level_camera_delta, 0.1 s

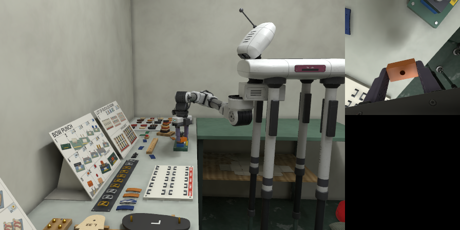R 50 408 1491, 0 100 -1, 73 1 68, 50. Base. Camera 516, 0 18 98, 100 1 0

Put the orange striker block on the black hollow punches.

R501490571501471500490 B500500500
